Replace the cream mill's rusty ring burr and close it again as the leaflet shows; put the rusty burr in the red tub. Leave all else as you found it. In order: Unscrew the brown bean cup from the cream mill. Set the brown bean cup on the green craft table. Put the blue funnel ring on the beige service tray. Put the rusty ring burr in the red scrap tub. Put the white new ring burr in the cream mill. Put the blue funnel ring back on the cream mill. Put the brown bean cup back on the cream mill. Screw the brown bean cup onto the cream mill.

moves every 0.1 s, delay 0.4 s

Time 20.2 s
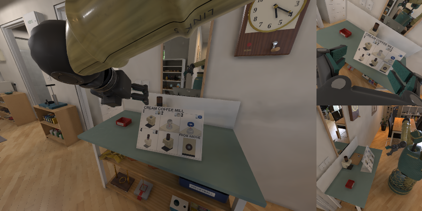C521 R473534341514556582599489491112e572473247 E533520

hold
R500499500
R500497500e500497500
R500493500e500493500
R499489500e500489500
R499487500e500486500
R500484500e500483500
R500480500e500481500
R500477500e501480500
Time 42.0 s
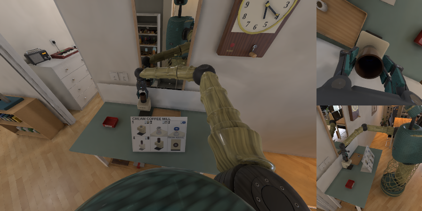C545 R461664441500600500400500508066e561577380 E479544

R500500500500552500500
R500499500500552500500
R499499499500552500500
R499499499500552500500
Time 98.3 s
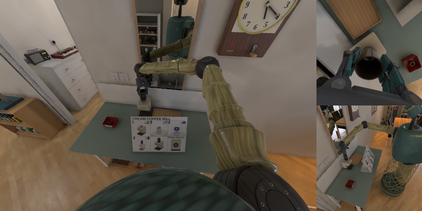C545 R462654440500600500415500448056e562567379 E479544

R499504500
R499505500
R499505500
R499505500
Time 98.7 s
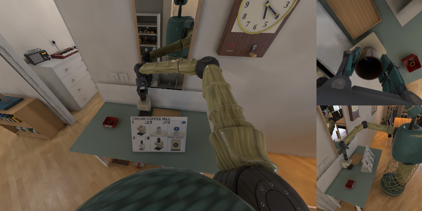C545 R462654440500600500415500448056e562567379 E479544

R500504499
R500504499
R500504500
R499505500
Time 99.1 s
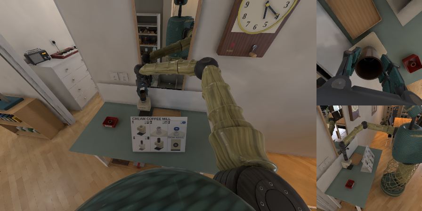C545 R461657440500600500415500448056e561568380 E479544

R499505499
R500505499
R500505500
R500505500
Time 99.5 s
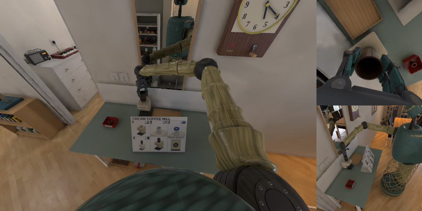C545 R461659440500600500415500448056e561569380 E479544

R500505499
R500504499
R499503499
hold
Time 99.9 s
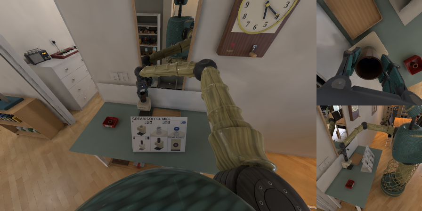C545 R461662440500600500415500448056e560571380 E479544

hold
R499503499500521500500
R499503499500543500500
R499503499500551500500
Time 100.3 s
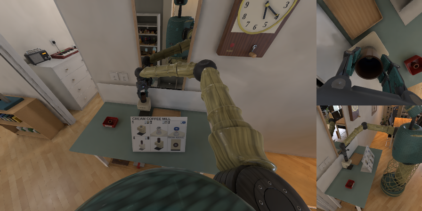C545 R461663440500600500415500448055e560571380 E479544

R499503500500552500500
R499503500500552501500
R499503500500551501500
R499503500500551501500
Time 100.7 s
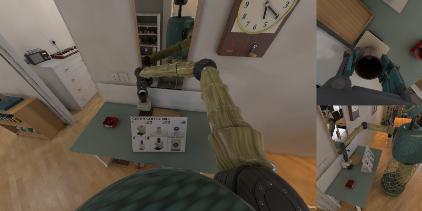C545 R461663440500600500401500486055e560570380 E479544

R499503500500552501500
R499503500500552501500
R499503500500552501500
R499503500500552500500
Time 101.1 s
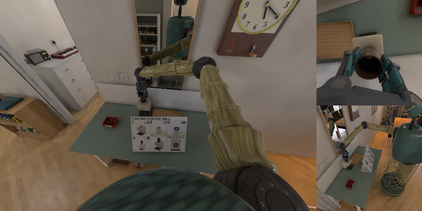C545 R461663440500600501419500559055e558567380 E479544

R499503501500552500500
R499503501500551501500
R500503501500551501500
R500503501500552501500
